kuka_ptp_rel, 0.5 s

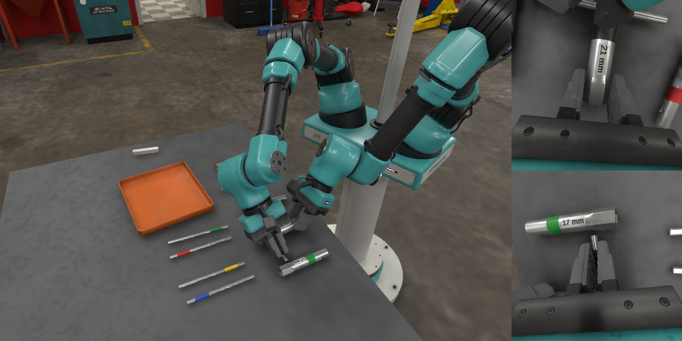R joints -24 68 59 20 50 120, 733 156 27, -2 58 -81, 95 -24 -20, 7. L joints -1 40 124 -148 19 -52, 632 124 21, 54 -13 -84, -23 -97 0, 29. Camera 1143 498 642, -57 -57 -60, -71 71 -1

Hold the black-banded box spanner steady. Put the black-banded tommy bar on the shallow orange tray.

R: PTP_REL {A1 -1.01, A2 -0.11, A3 -2.20, A4 -0.52, A5 2.48, A6 1.04}
R: GRIP(0.4)
L: PTP_REL {A1 -1.11, A2 -2.06, A3 0.60, A4 4.28, A5 -1.04, A6 -3.39}
L: GRIP(0.5)
